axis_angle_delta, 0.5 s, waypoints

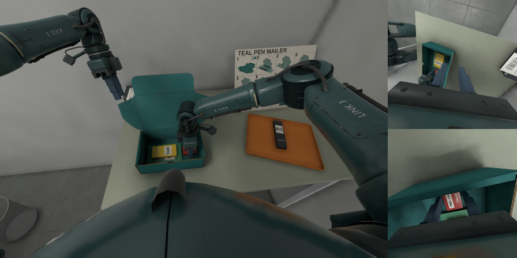R 440 -33 20, -1 -1 -100, -100 0 1, 49. L 567 205 230, -29 -14 -95, 96 3 -29, 30. Base. Head -7 50. Camera 106 -9 548, 64 -8 -76, -12 -99 0

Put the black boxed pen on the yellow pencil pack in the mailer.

right position: 0.4 -5.8 8.9; rotation: 0.03 -0.01 1.00 7.8; gripper: 5.2
left position: 0.0 0.0 0.0
